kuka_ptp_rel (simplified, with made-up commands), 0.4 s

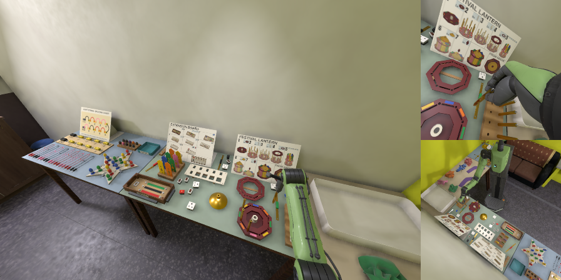R joints 27 14 87 -83 24, 610 -293 993, -3 3 -100, 89 -45 -4, 2, tips 15 38 124, 24 56 126, 6 53 124, -10 42 56. Torso joints 837. Base. Camera 138 9 1609, 81 8 -58, 10 -99 0

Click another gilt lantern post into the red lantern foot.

PTP_REL {A1 -1.82, A2 -9.15, A3 -2.04, A4 8.13, A5 -16.07}
GRIP(0.0)
SET_thumb({thumb_x -0.6, thumb_y -2.0, thumb_z 1.0})
SET_index({index_x -0.2, index_y -0.3, index_z 0.0})
SET_middle({middle_x -0.3, middle_y 1.1, middle_z 1.0})
